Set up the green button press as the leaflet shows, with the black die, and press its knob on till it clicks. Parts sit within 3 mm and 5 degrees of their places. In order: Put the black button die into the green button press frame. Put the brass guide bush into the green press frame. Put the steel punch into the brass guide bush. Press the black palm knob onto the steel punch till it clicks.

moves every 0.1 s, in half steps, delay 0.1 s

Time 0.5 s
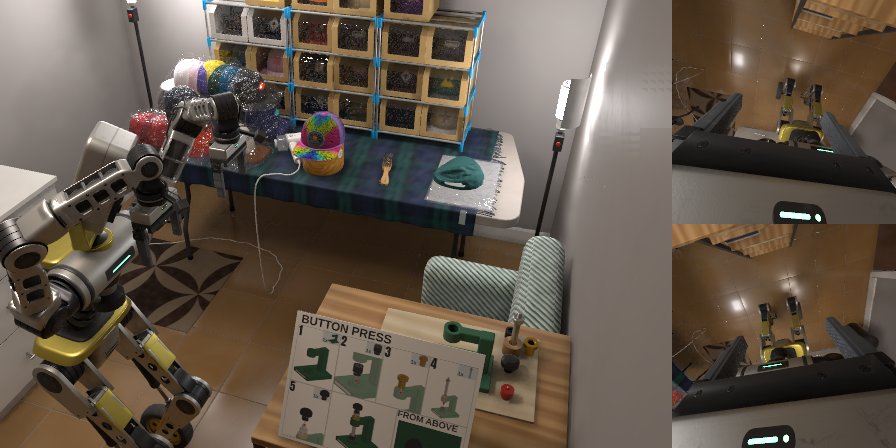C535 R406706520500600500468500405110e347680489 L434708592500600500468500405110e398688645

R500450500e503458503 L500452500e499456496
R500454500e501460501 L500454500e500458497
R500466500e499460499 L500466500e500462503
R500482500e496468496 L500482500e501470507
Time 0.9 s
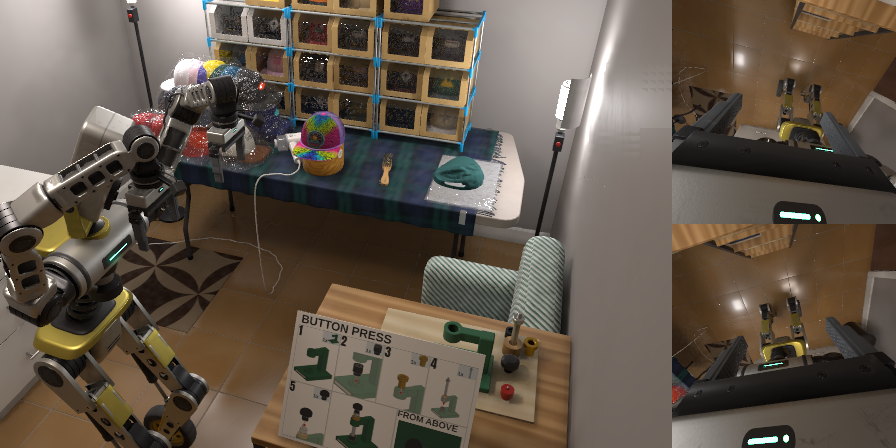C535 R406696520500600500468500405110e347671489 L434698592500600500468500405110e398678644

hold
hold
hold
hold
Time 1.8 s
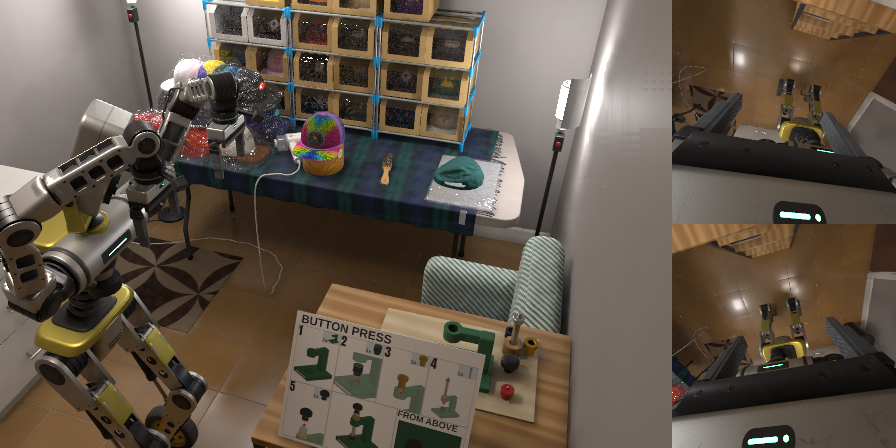C535 R407694521500600500469500405110e348667489 L434696593500600500469500405110e398674646

B510500529
B513501535
R503500500 L501500501 B515501541
B517501547
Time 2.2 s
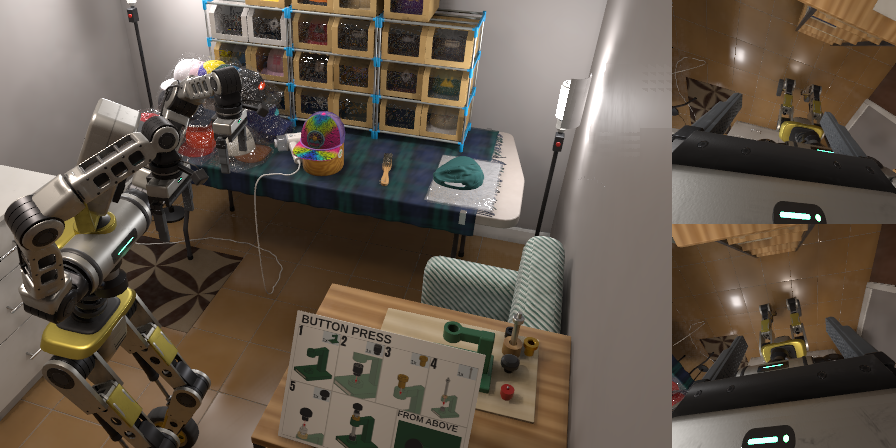C535 R416694526500600500478500402110e359667489 L436696601500600500478500402110e395674650

B520501553
B521501559
R501500501 B523501563
L499500501 B524501567
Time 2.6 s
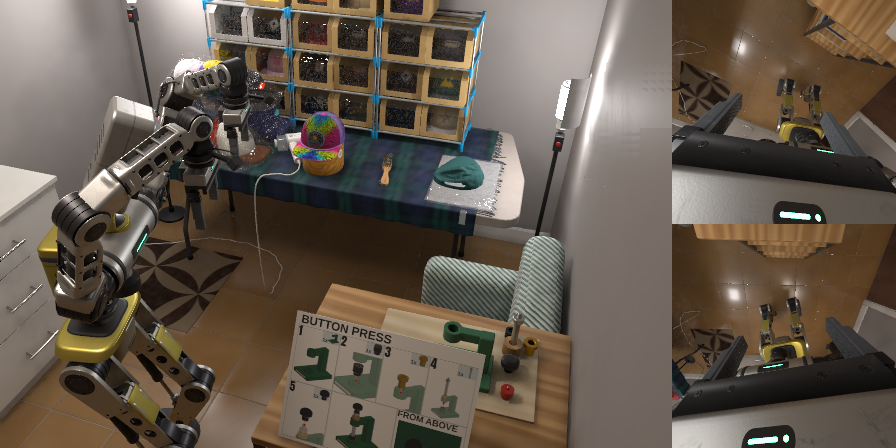C535 R431694539500600500495500400110e380667492 L438697616500600500495500400110e389675656

B526502571
B527502575
B528502577
B528502579
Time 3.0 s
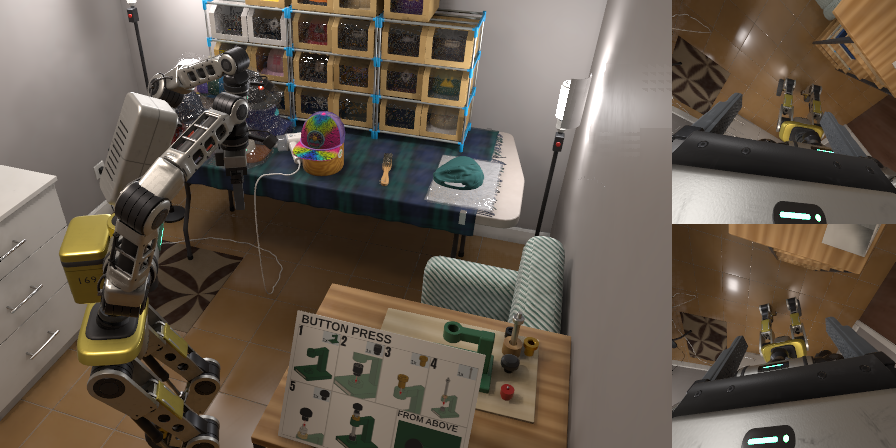C535 R447694559500600500518500402110e407667501 L436697635500600500518500402110e380675663

B529502581
B529502582
B529502582
B529502581
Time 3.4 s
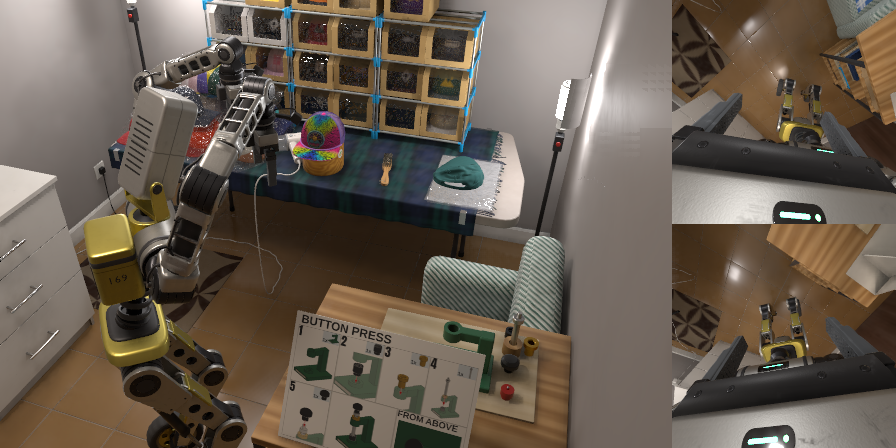C535 R459694584500600500542500409110e434667518 L429697655500600500542500409110e368675669

R499500501 B529502580
B529502578
B528502576
B527502574
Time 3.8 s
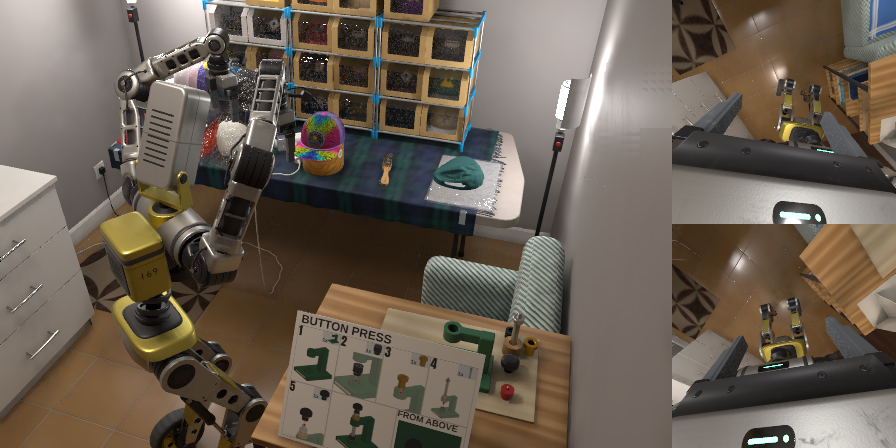C535 R464694611500600500563500422110e456667541 L417697673500600500563500422110e354675671

B525502570
B523502566
B522501561
B521501556
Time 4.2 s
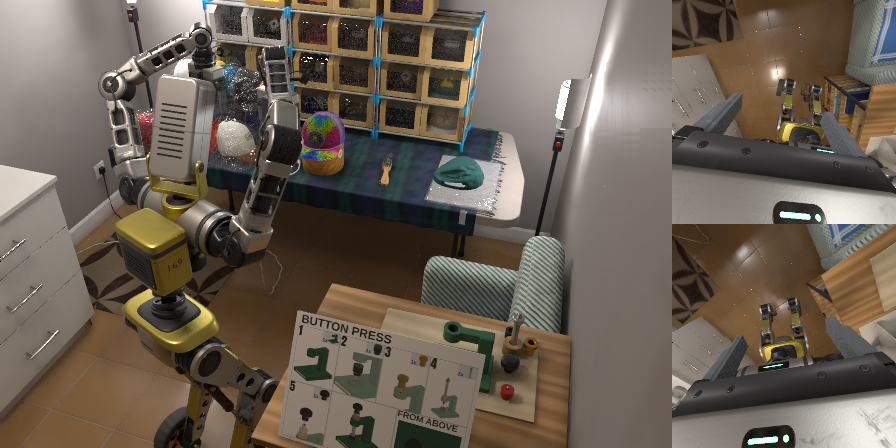C535 R462694635500600500578500437110e470667566 L404697685500600500578500437110e343675670

R501500499 B519501551
B516501546
B514500539
B511500532
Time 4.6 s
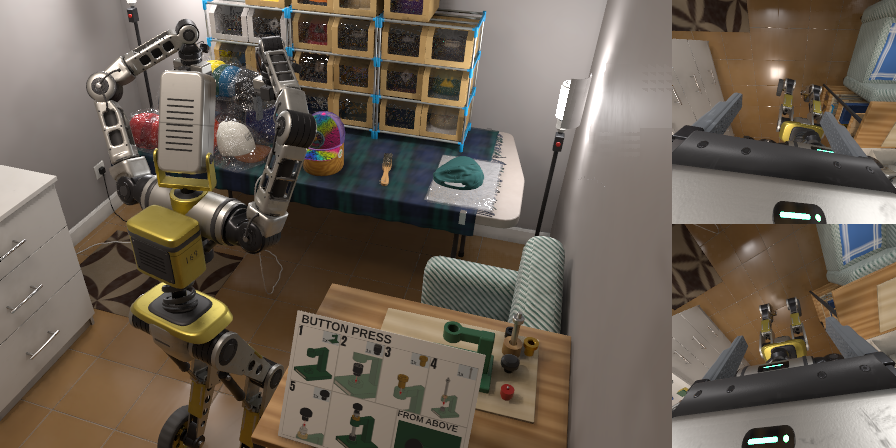C535 R458694652500600500587500450110e477667586 L393697693500600500587500450110e334675668

R501500499 B509500526
L501500499 B507500519
B505500512
R501500499 L503500500
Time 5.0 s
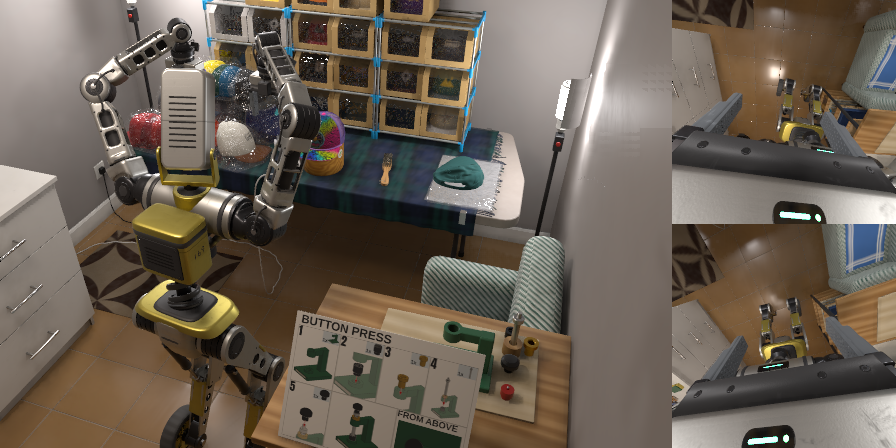C535 R456694659500600500590500456110e480667596 L387697695500600500590500457110e330674666

B504500497
B512500488
B522500479
B532499471
